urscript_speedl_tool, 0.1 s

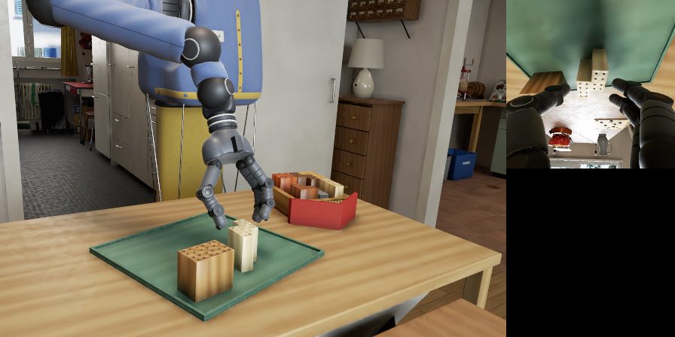R -8 300 828, 26 89 -37, 83 0 56, 71, tips 0 -48 177, 15 47 178, -15 46 178. Camera 405, 1 24 97, 100 -5 0

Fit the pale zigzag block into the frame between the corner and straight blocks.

speedl(in_tool([0.037, -0.002, 0.073, 0.00, 0.00, 0.00]), a=5)
rq_move(134)
set_thumb([0.000, 0.000, 0.000])
set_index([0.000, 0.000, 0.000])
set_middle([0.000, 0.000, 0.000])
